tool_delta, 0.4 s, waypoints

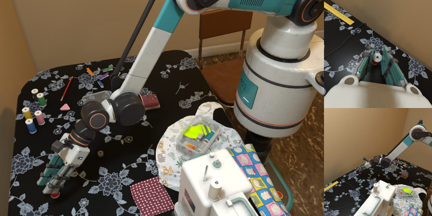R -330 829 514, -56 67 -49, -66 0 75, 26. Camera 942, 1 70 71, 100 -1 0

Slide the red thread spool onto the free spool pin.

R532429376515500488474
